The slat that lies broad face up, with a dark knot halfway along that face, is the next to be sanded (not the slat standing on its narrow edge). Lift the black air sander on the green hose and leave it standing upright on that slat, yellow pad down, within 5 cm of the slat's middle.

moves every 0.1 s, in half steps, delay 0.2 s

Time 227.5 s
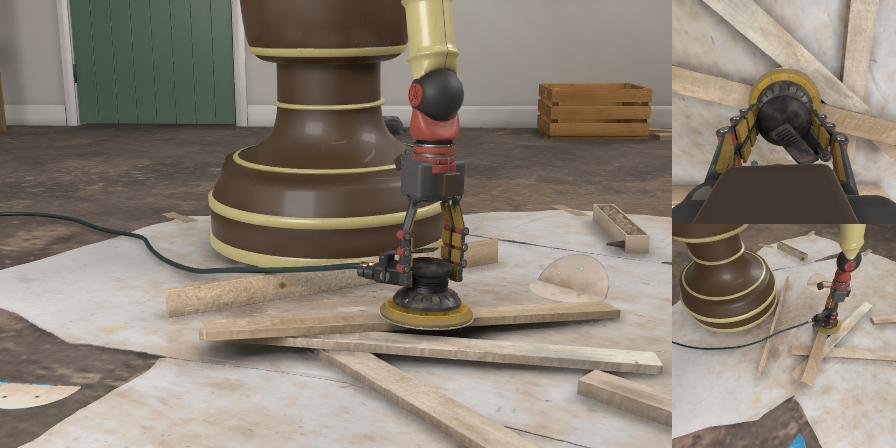C515 R538605560498600494416495445082e528439601

hold
hold
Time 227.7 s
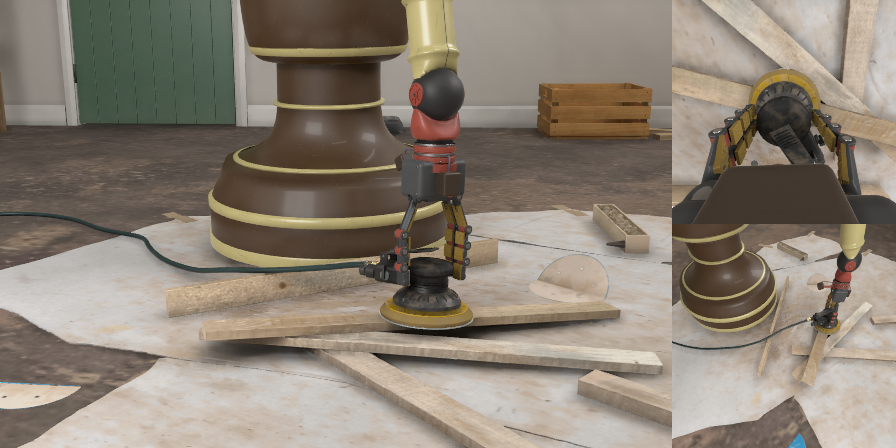C515 R538605560498600494416495445097e528439601

hold
R499496503500500500532
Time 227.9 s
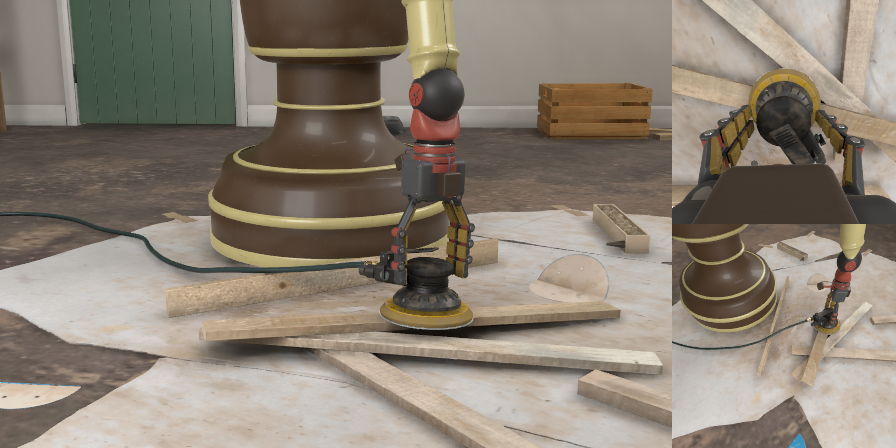C515 R538605561497600494416495445100e528439601

R499484503
R501464502
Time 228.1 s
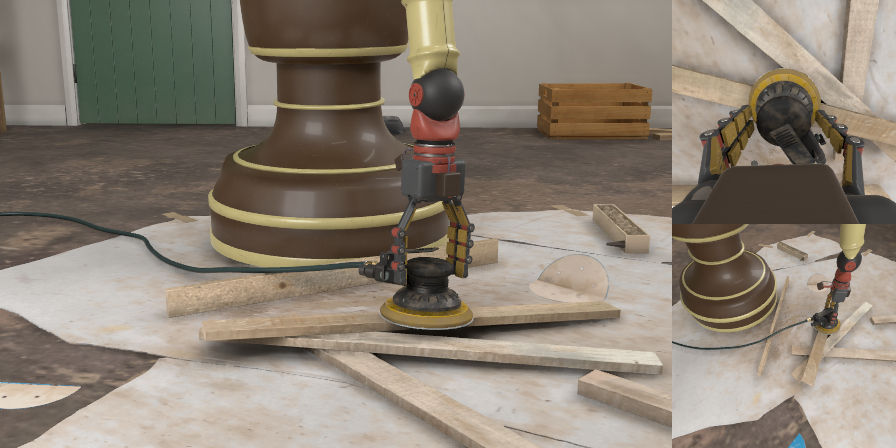C515 R538605561497600494416495445100e528439601

R502436503
R502414503
